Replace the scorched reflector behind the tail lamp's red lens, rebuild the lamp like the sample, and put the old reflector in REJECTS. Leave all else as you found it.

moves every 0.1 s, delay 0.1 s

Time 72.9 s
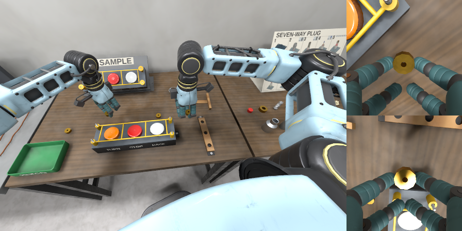C554 R506600332500600499498499400020t518483631i519519631m481509628r481493628e581548318 L425614343501600499433501574021t518518631i519481631m481490628r481510629e400551271

R514532526501580499500 L501546501502541500500i499511497
R511539518501580499500 L500530499502523500500i499510497
R507543511501580499500e499512500 L500516498i499510497
R504545505501579500500e499511500 Lt500494498i499509497m500499500r500501500
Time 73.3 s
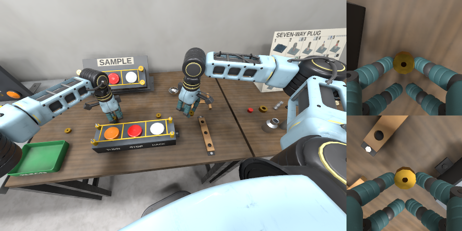C554 R510612339501600499421500438020t518483631i519519631m481509628r481493628e583552316 L426627343501600500463500593021t518518631i519481631m481490628r481510628e402557271

R501543502501574500500 Lt500496499i498506498m500496501r500504501
R500538499501564500500 Lt500497499i498505499m500496502
R500529499500544500500 Lt500496499i498506498m500498501
R500520499500525500500 Li498507498r500499500
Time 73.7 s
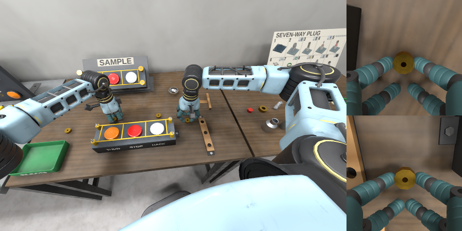C554 R511625340501600500400501506020t518483631i519519631m481509628r481493628e582556317 L426627343500600500464500593021t518518631i519481631m481487629r481513629e402557272

R500512498 Lt500495498i498508497m500502499
Lt500494498i498509497m500503499r500497499
Lt500493498i498510497m500504499r500497499
R499501499 Li498510497
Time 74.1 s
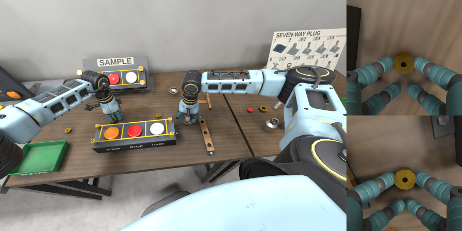C554 R511627340500600499401500516020t518483631i519519631m481509628r481493628e582557317 L426627344500600500464500593021t518517631i519481631m481490628r481510629e402557272

Li498510497
Li498510497
Rt500505499i499492498 Lt500495499i499508498
Rt500502499i500497499 Lt500498499i500503499
R499500499t500499500i500501500m500501500r500499500 L499500499t500501500i500499500m500498500r500501500
Rt500497500i500503500m500503500r500497500 Lt500503500i500497500m500496500r500504500
R500499499t500495500i500505500m500506500r500494500 L499499499t500505500i500495500m500494500r500506500
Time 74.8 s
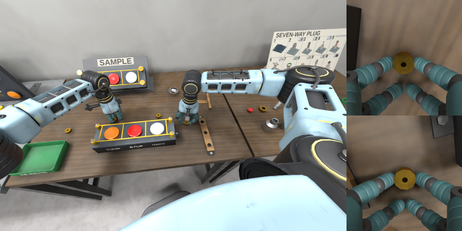C554 R510627340500600499401501516022t518482631i519520631m481509628r481493628e581557317 L426627344500600500464500593023t518518631i519480631m481491628r481510628e402557272

R500494499t500492500i500508500m500512502r500487502 L500494499t500508500i500492500m500489502r500511502
R500485498501501500500t500492500i500509500m500511502r500487502 L500485498t500508500i500492500m500489502r500511502
R497466497501510500500t500484500i500517500m500521503r500477503 L498467496t500503500i500498500m500491502r500509502
R492449495501520500500t500476500i500525500m500530502r500469502 L496450493i500502500m500494501r500506501
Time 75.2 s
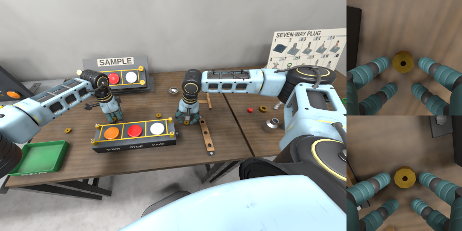C554 R511625340500600500401500517039t518473631i519528631m481520630r481481629e582556316 L426625343500600500464500593038t518526631i519472631m481480630r481520630e401555271

R481438491500529500500t500468500i500533500m500538501r500462501 L490437486m500496501
R469437486500533500500t500472500i500528500m500534500r500466500e476480515 L484434477t500499500
R454446479500535500500t500482499 L475440466
R442458474500536500500 L467449455
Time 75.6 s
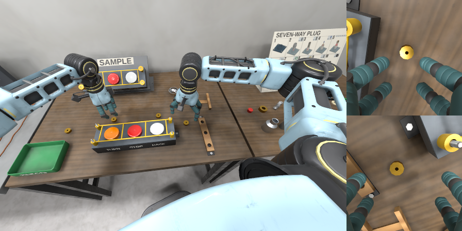C554 R504607338500600500411500546107t518438632i519561632m481559632r481441632e576550320 L422606339500600501464499593035t518526631i519475631m481476631r481524631e393546265

R433473470500536500500 L461463447
R429485468499536500500 L458475442
R427494466499536500500 L463487447
R426499466500536501500e427497508 L470493456
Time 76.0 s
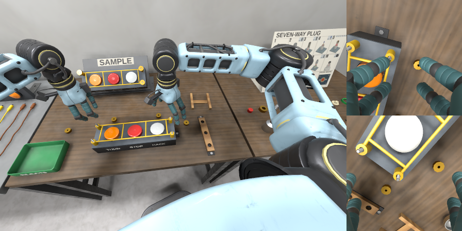C554 R486598331501600500432500574112t518434631i519566631m481566631r481434631e562548326 L412595326500600502464499593034t518525631i519475631m481475631r481524631e383542254

R428506467500537501500e426497501 L481498472
R433513470500536501500e432502496 L491499485
R450524477500532501500
R468530485501526501500
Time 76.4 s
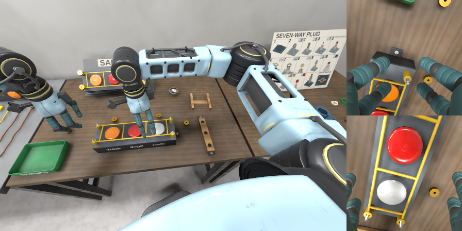C554 R463600321501600499467501594112t518434631i519566631m481566631r481434631e539548328 L405593315501600501464499593034t518525631i519475631m481475631r481524631e376542244

R485526492501516501500
hold
hold
R501502499500501501500
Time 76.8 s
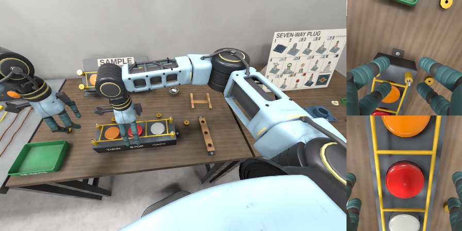C554 R455607317501600500489500599112t518434631i519566631m481566631r481434631e530551327 L404593315501600500464500593034t518525631i519475631m481475631r481524631e376542243

R501501499
hold
R501502500
R501510500
